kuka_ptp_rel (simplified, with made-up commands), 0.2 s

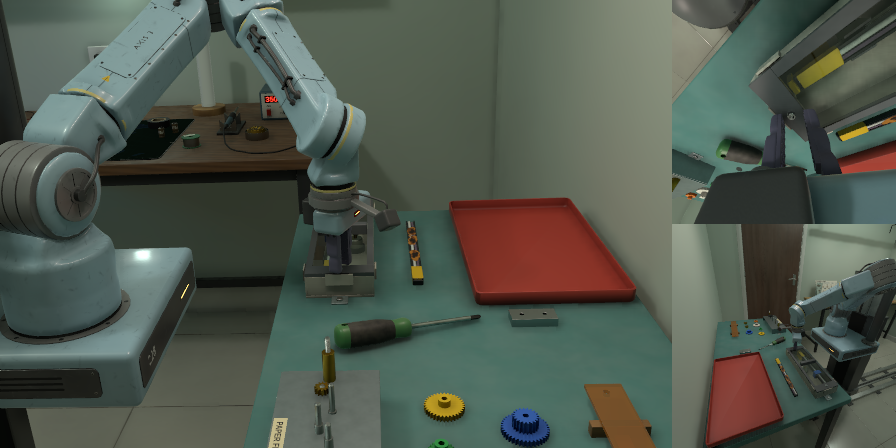R joints -66 58 -72 132 56 66 131, 421 99 55, 0 -1 -100, 41 91 -1, 21. Torso joints 449. Base. Camera 481 -853 498, -6 93 -37, 100 4 -5

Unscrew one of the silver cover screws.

PTP_REL {A1 0.10, A2 0.22, A3 0.21, A4 -0.12, A5 0.23, A6 0.00, A7 -0.02}
